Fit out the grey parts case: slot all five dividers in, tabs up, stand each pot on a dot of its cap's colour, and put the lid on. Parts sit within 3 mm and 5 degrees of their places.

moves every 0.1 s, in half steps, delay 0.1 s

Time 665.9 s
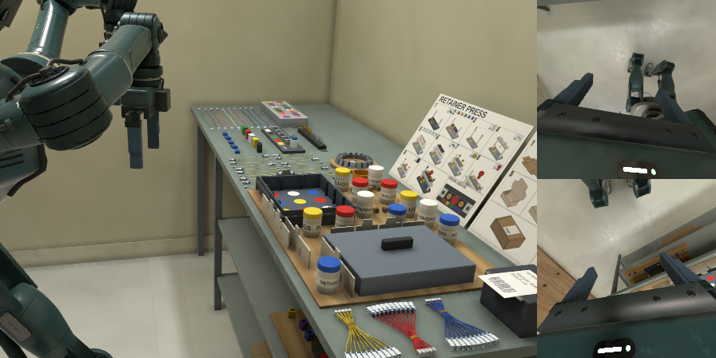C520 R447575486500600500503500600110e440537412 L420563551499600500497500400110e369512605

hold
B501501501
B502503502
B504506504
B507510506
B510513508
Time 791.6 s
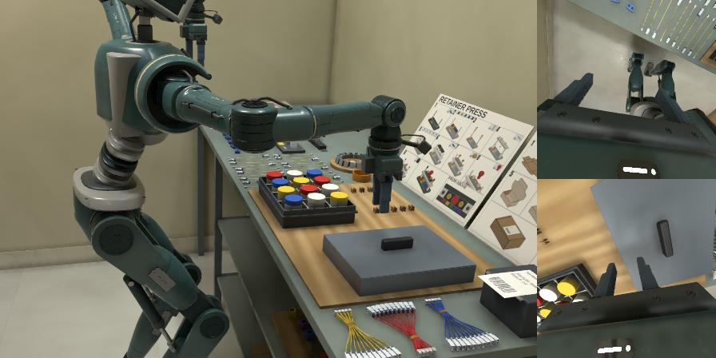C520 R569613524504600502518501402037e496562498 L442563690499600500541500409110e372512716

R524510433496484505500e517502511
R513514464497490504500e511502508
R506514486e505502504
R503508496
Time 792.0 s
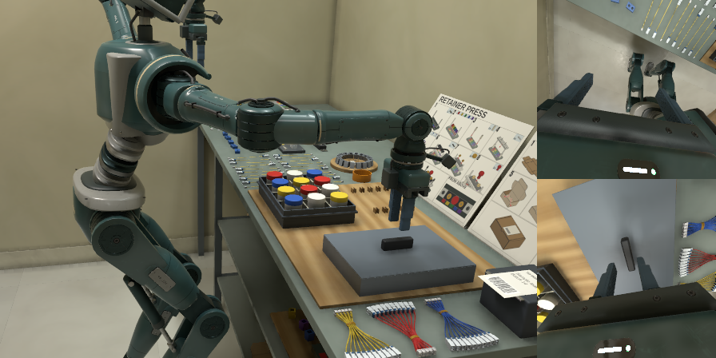C520 R574616511500600501528501404037e499563500 L442563690499600500541500409110e372513716

hold
hold
hold
hold
R501510502
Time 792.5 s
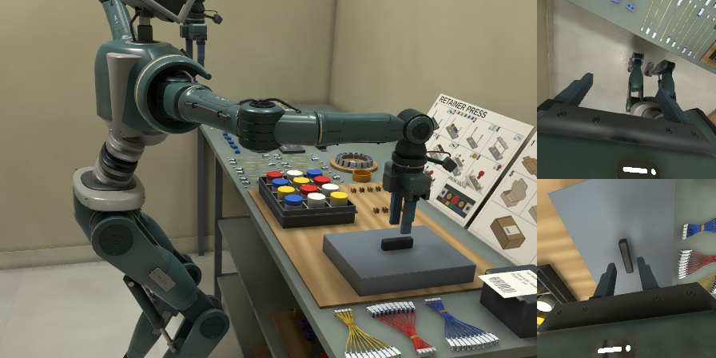C520 R574616511500600501528500404037e499563500 L442563690499600500541500409110e372513716

R501522502
R500538500
R500548500
R498540501
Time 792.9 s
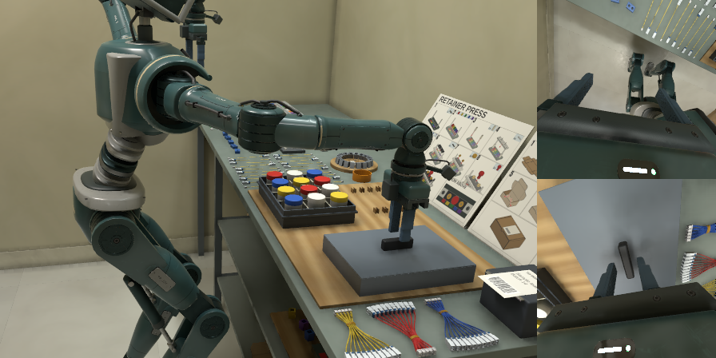C520 R574624511500600501528500404037e499564500 L442563690499600500541500409110e372512716

R498524501499498498464
R500512500
R499506498500500500500
R500504500
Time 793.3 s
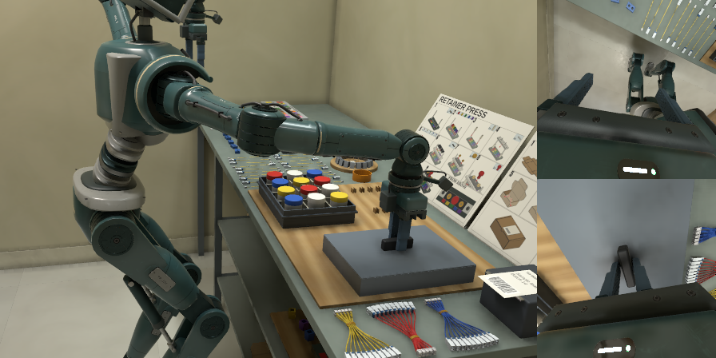C520 R574627511501600500529500404019e499565500 L442563690499600500541500409110e372512716

hold
R500502500
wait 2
R500490500
R499474503
R495442512500494500500
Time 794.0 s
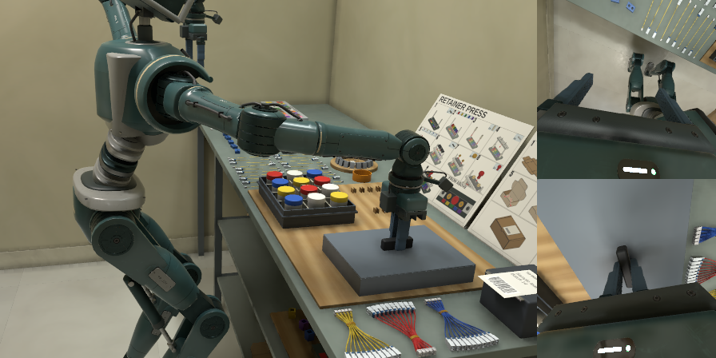C520 R574626511501600500529500404016e499564500 L442563690499600500541500409110e372513716

R484414526500484500500
R469404557500468500500
R453412583500454500500
R441436603500442500500
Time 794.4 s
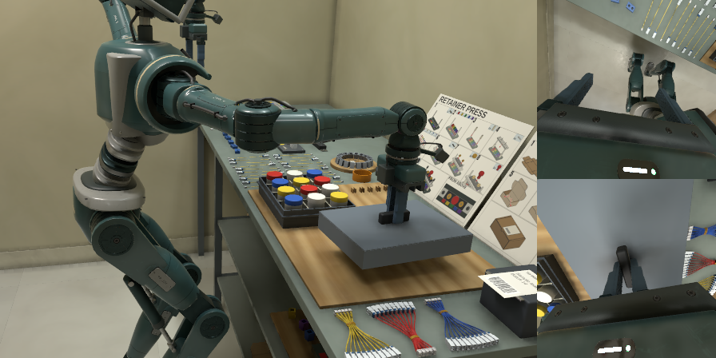C520 R570611517501600500540500408016e496562498 L442563690499600500541500409110e372512716

R436464610501436502500
R433486614501434502500
R433498614501434502500
R433500614501434502500e519492515 Le502500499
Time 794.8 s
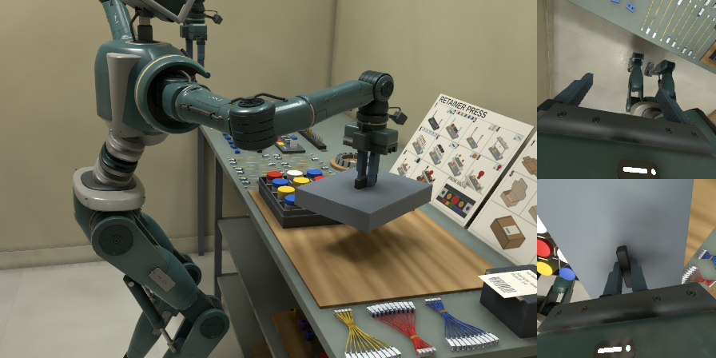C520 R557602540502600500576499435016e495561497 L442563690499600500541500409110e372512716

R432500616501434502500
R433500618501434502500
R434502616501436502500
R438500607501440502500
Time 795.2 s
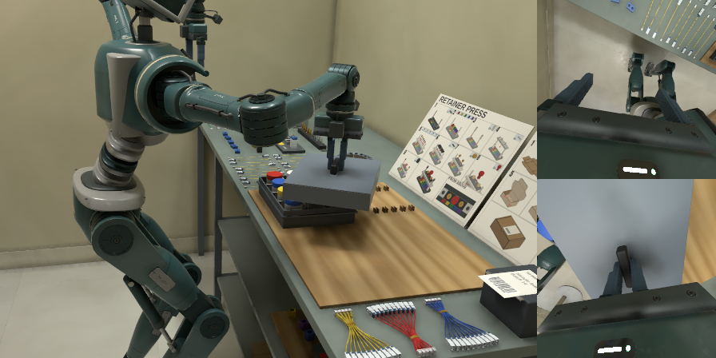C520 R541602567501600500599499485016e504560504 L442563690499600500541500409110e372512716

R443502598501444502500
R456508575501456502500
R470514551501470502500e524496528
R484516526501484502500
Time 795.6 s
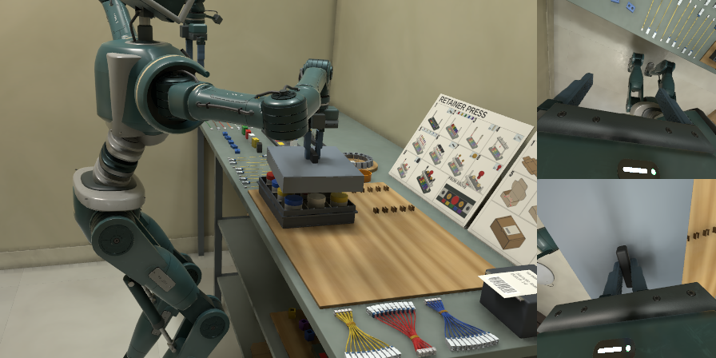C520 R530603586501600500598499522016e512560514 L442563690499600500541500409110e372512716

R493512513
R497508504
R500502500502500499500
hold
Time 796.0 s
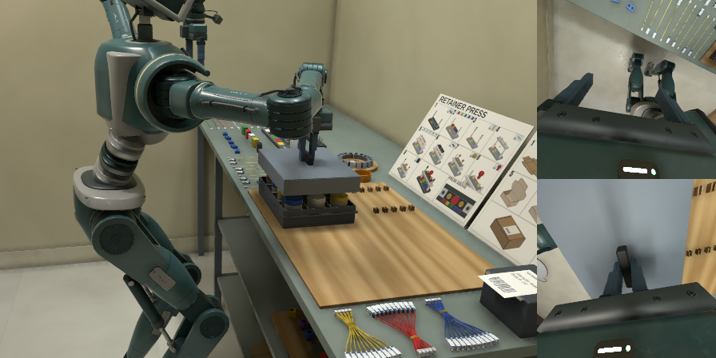C520 R529606588500600500596500526016e513560515 L442563690499600500541500409110e372512716

hold
hold
R500502500
R500510500
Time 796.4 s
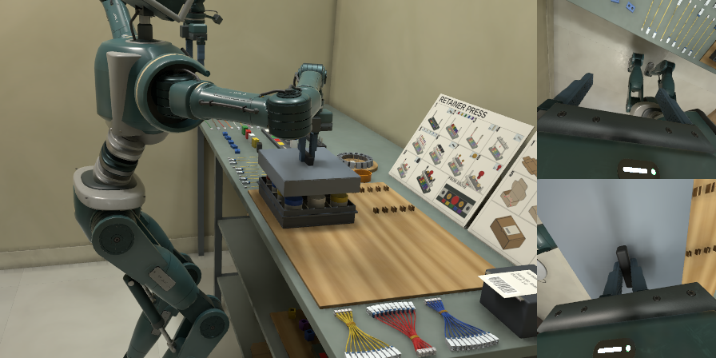C520 R529606588501600501596499526016e512560514 L442563690499600500541500409110e372512716

R500524500
R499534498
R499540498
R500540500
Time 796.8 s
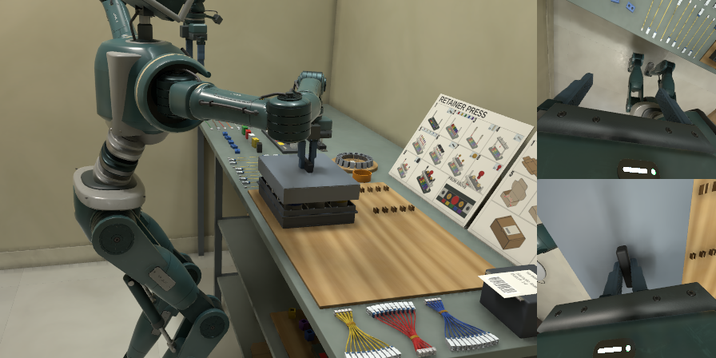C520 R529613588501600501596499526016e512562514 L442563690499600500541500409110e372512716

R500534500
R500526500
R500516500
R500508500500500500517
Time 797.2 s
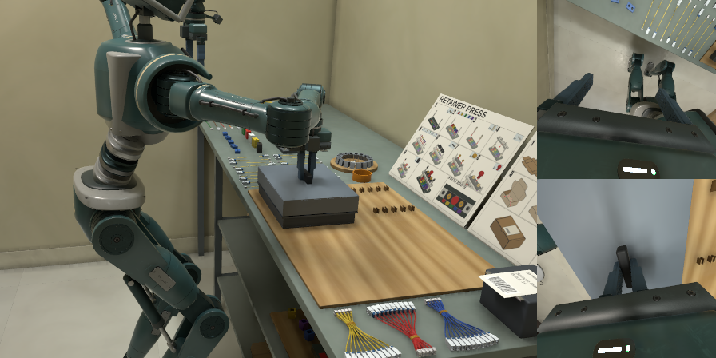C520 R529619588501600501596499526016e512564514 L442563690499600500541500409110e372512716

hold
hold
hold
hold
